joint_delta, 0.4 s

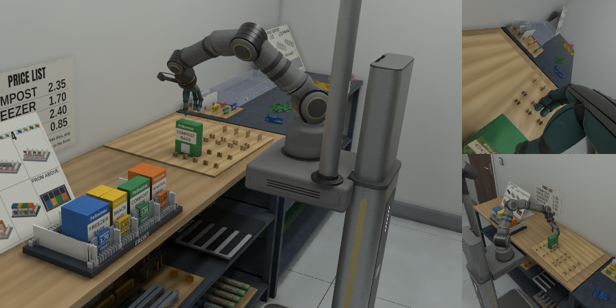R joints -39 44 -51 90 -5 58 93, 517 -85 170, 0 0 -100, -4 -100 0, 51, tips 13 7 105, 18 71 105, 4 72 105. Torso joints 579. Base. Camera -429 1576 757, 40 -84 -36, -89 -45 6

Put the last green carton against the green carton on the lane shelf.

R501500500500500499499501t500499500i500500500m500500500 B496521500
